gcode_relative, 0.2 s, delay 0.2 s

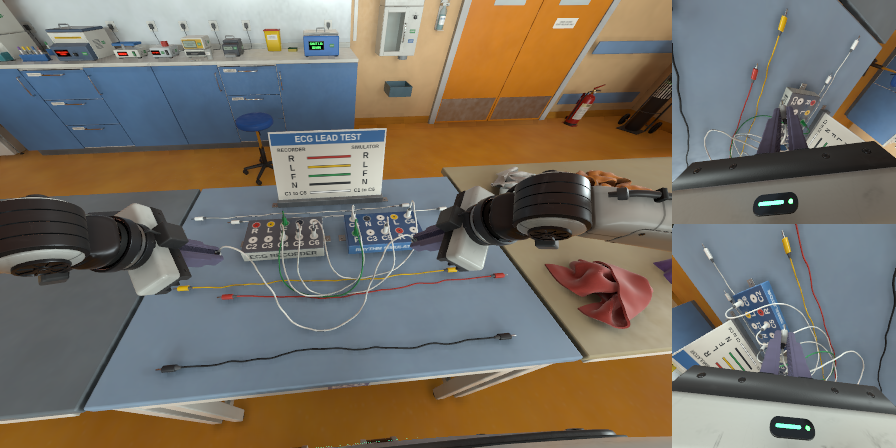R 453 -213 153, 51 17 -84, -79 48 -38, 11. L 448 230 154, 52 -16 -84, 78 49 38, 11. Base. Head -4 46. Camera 151 -6 536, 70 -5 -72, -7 -100 0

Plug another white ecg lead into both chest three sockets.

T1 G91 G1 X23.9 Y12.8 Z5.2 A7.3 B-1.8 C-3.2 S0.0
T2 G91 G1 X23.5 Y-14.4 Z5.0 A-7.1 B-1.5 C3.2 S0.0
